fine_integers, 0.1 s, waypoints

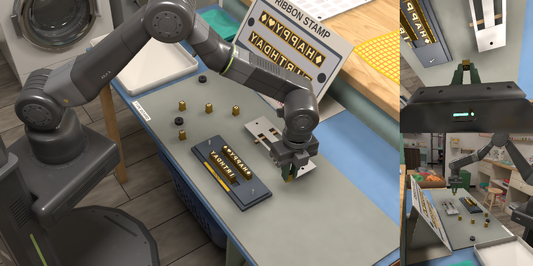R 316 -590 84, 0 0 -100, 83 -56 0, 15. Base. Camera -471 -849 1072, 57 39 -72, 56 -83 -1
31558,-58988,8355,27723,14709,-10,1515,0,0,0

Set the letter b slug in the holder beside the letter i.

27364,-52436,9283,26936,16124,-5,16,4,24,1
